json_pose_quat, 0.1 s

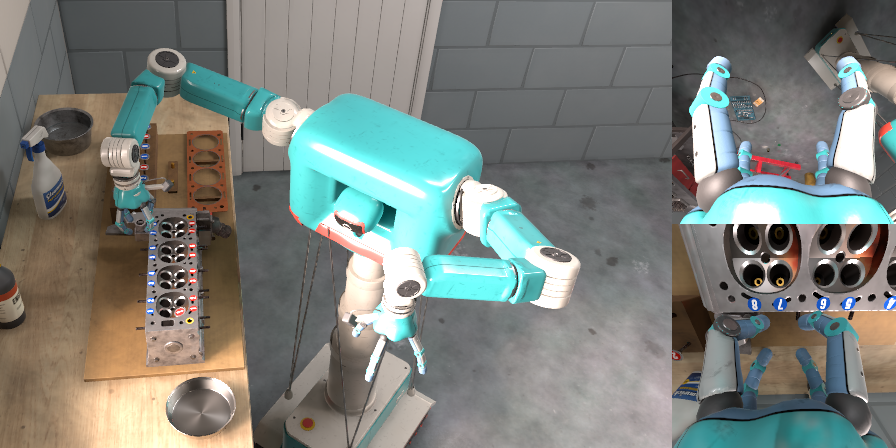R 391 -450 179, -5 8 -100, 100 -6 -5, 46, tips 0 -30 123, 29 0 123, 0 30 123, -30 0 123. L 461 278 311, 0 0 -100, 0 -100 0, 126, tips 0 73 123, 73 0 123, 0 -73 123, -73 0 123. Base. Camera 1300 597 1441, -64 -36 -68, -54 84 8
{"right": {"position": [0.391, -0.450, 0.179], "rotation": [0.044, -0.729, -0.683, -0.010], "gripper": 0.046, "thumb": [0.000, -0.030, 0.123], "index": [0.029, 0.000, 0.123], "middle": [0.000, 0.030, 0.123], "ring": [-0.030, 0.000, 0.123]}, "left": {"position": [0.461, 0.278, 0.311], "rotation": [0.001, 1.000, 0.001, -0.001], "gripper": 0.126, "thumb": [0.000, 0.073, 0.123], "index": [0.073, 0.000, 0.123], "middle": [0.000, -0.073, 0.123], "ring": [-0.073, 0.000, 0.123]}, "base": [0.000, 0.000, 0.000]}

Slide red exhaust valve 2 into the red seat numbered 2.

{"right": {"position": [0.361, -0.503, 0.178], "rotation": [0.031, -0.729, -0.683, -0.009], "thumb": [0.000, -0.029, 0.123], "ring": [-0.029, 0.000, 0.123]}, "left": {"position": [0.460, 0.278, 0.311], "rotation": [0.000, 1.000, 0.001, -0.001]}}
